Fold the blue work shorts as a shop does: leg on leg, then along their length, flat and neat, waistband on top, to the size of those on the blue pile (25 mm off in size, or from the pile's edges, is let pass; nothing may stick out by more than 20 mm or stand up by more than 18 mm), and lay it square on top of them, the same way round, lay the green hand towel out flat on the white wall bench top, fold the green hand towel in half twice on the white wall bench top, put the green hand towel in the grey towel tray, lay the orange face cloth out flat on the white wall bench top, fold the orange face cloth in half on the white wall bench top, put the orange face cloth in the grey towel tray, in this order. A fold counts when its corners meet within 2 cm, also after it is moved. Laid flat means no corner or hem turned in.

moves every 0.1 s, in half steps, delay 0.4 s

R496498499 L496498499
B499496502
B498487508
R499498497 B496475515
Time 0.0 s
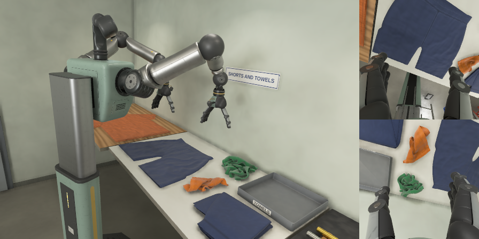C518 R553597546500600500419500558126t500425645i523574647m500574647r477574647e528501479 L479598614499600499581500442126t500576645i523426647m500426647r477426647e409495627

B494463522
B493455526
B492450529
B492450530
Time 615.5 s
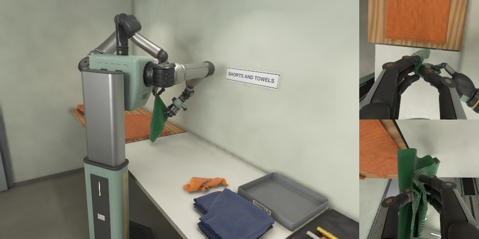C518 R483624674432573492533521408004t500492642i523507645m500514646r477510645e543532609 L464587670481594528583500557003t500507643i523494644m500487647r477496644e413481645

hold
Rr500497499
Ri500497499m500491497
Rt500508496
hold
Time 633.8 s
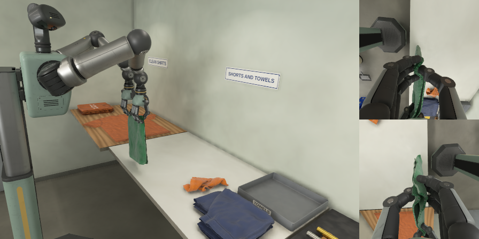C518 R450602560500600500417500445003t500493643i523504644m500514647r477507645e457499493 L428602594500600500583499555003t500507643i523495645m500486647r477496644e371496631

R497496497
hold
hold
hold
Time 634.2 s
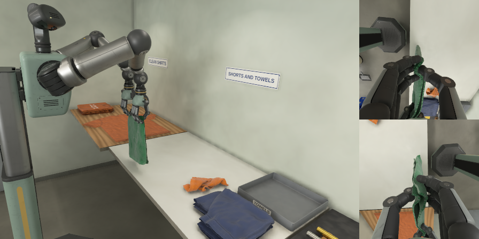C518 R450603560500600500417500445003t500493643i523504644m500514647r477507645e457499493 L428602594500600500583499555003t500507643i523495645m500486647r477496644e371496631

hold
hold
hold
hold
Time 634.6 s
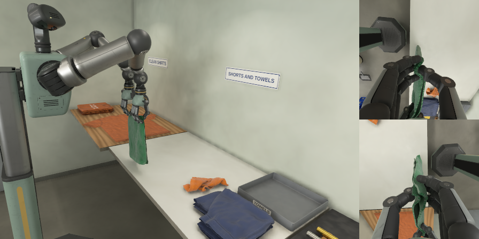C518 R450602560500600500417500445003t500493643i523504644m500514647r477507645e457499492 L428602594500600500583500555003t500507643i523495645m500486647r477496644e371496631

hold
hold
hold
hold
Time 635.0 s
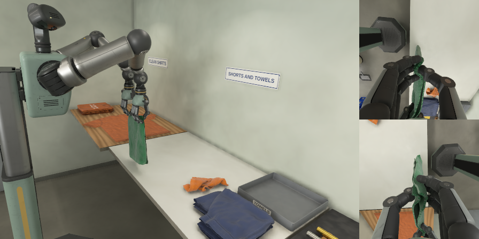C518 R450602560500600500417500445003t500493643i523504644m500514647r477507645e457499492 L428602594500600500583500555003t500507643i523495645m500486647r477496644e371496631

R496500499499502502500 L496500499497502501500
R496502499499502504500 L494502498497502503500
R494506498495500507500 L492502497494500506500
R491510495495500509500 L491502497489500507500
R491512495494500511500 L491504497487500506500
R491512497493500512500 L489506496487502508500m500511496
R489512494493500512500 L489504496486502510500
R489512494493500512500 L489504494486502510500i500502499
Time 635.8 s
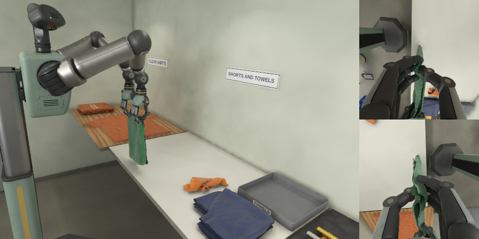C518 R449604559496600498416495445003t500493643i523504644m500514647r477507645e458501493 L427603593497600496584505554003t500507643i523495645m500486647r477496644e371498632

R489512494493500512500 L489506494487502508500
R489514494493500514500e500512517 L489506496487500508500e503510503
R489512494493500512500 L489504496488500509500r500502499e504510501
R491510497494500511500 L489502494488502509500
